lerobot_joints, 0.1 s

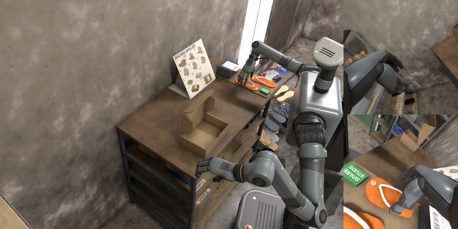R joints -8 57 24 84 94 -98 -84, 382 -558 61, 0 1 -100, 35 94 1, 88, tips 17 -6 123, 28 99 124, 6 99 125, -17 99 121. L joints -18 42 58 138 76 -80 -2, 397 481 334, 42 -4 -91, -90 8 -42, 46, tips 17 -16 124, 26 -78 125, 6 -78 125, -15 -78 121. Torso joints 716. Base. Camera 296 1144 1249, 26 -69 -68, -94 -35 0
{"right_j1.pos": -8.3, "right_j2.pos": 57.3, "right_j3.pos": 24.4, "right_j4.pos": 84.2, "right_j5.pos": 94.0, "right_j6.pos": -97.6, "right_j7.pos": -84.1, "right_grip.pos": 92, "right_thumb_x.pos": 16.7, "right_thumb_y.pos": -5.6, "right_thumb_z.pos": 123.2, "right_index_x.pos": 28.3, "right_index_y.pos": 98.6, "right_index_z.pos": 124.3, "right_middle_x.pos": 5.6, "right_middle_y.pos": 99.0, "right_middle_z.pos": 124.6, "right_ring_x.pos": -17.3, "right_ring_y.pos": 99.1, "right_ring_z.pos": 120.9, "left_j1.pos": -18.5, "left_j2.pos": 41.5, "left_j3.pos": 58.2, "left_j4.pos": 137.8, "left_j5.pos": 76.0, "left_j6.pos": -79.5, "left_j7.pos": -1.9, "left_grip.pos": 48, "left_thumb_x.pos": 16.8, "left_thumb_y.pos": -15.8, "left_thumb_z.pos": 123.8, "left_index_x.pos": 26.4, "left_index_y.pos": -78.2, "left_index_z.pos": 124.6, "left_middle_x.pos": 5.6, "left_middle_y.pos": -78.2, "left_middle_z.pos": 124.7, "left_ring_x.pos": -15.4, "left_ring_y.pos": -78.2, "left_ring_z.pos": 120.7, "t1.pos": 716.0, "forward.pos": 0.0, "left.pos": 0.0, "turn_left.pos": 0.0}

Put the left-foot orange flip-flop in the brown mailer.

{"right_j1.pos": -7.9, "right_j2.pos": 57.1, "right_j3.pos": 23.3, "right_j4.pos": 82.6, "right_j5.pos": 93.2, "right_j6.pos": -97.3, "right_j7.pos": -86.4, "right_grip.pos": 92, "right_thumb_x.pos": 17.3, "right_thumb_y.pos": -6.3, "right_thumb_z.pos": 123.1, "right_index_x.pos": 28.1, "right_index_y.pos": 98.5, "right_index_z.pos": 124.3, "right_middle_x.pos": 5.6, "right_middle_y.pos": 99.1, "right_middle_z.pos": 124.5, "right_ring_x.pos": -17.1, "right_ring_y.pos": 99.3, "right_ring_z.pos": 120.9, "left_j1.pos": -18.5, "left_j2.pos": 41.5, "left_j3.pos": 58.2, "left_j4.pos": 137.8, "left_j5.pos": 76.1, "left_j6.pos": -79.5, "left_j7.pos": -1.9, "left_grip.pos": 48, "left_thumb_x.pos": 16.9, "left_thumb_y.pos": -15.6, "left_thumb_z.pos": 124.1, "left_index_x.pos": 26.1, "left_index_y.pos": -78.6, "left_index_z.pos": 125.0, "left_middle_x.pos": 5.6, "left_middle_y.pos": -78.2, "left_middle_z.pos": 124.7, "left_ring_x.pos": -15.9, "left_ring_y.pos": -78.3, "left_ring_z.pos": 120.8, "t1.pos": 716.0, "forward.pos": 0.0, "left.pos": 0.0, "turn_left.pos": 0.0}
